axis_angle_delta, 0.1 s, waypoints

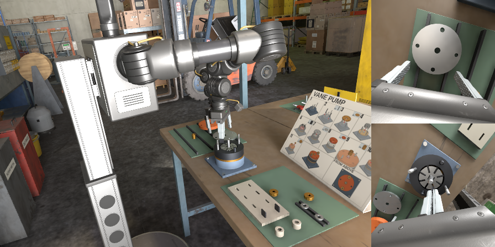R 379 -195 129, 0 0 -100, -78 -63 0, 3. L 525 45 40, -2 -24 -97, -100 10 0, 110. Base. Camera -148 -1005 575, 39 85 -37, 89 -45 -11

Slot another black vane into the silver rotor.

right position: 0.2 -0.1 -0.8; rotation: 0.72 -0.47 -0.51 0.2; gripper: 0.0
left position: -0.1 -0.1 0.1
base: 0.0 0.0 0.0
